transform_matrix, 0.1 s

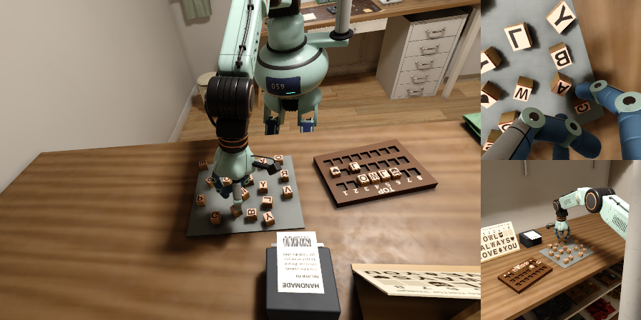R 705 24 891, 15 -10 -98, 81 -56 18, 39, tips 0 28 103, 23 13 147, -24 14 147. Camera 1024 230 1356, -64 -35 -68, -32 93 -17
matrix: 0.569 0.808 0.152 0.705 0.822 -0.559 -0.103 0.024 0.002 0.184 -0.983 0.891; gripper: 0.039; thumb: 0.000 0.028 0.103; index: 0.023 0.013 0.147; middle: -0.024 0.014 0.147

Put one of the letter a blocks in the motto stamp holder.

matrix: 0.567 0.809 0.153 0.704 0.823 -0.558 -0.104 0.024 0.001 0.185 -0.983 0.887; thumb: 0.000 0.028 0.102; index: 0.024 0.013 0.146; middle: -0.024 0.014 0.146
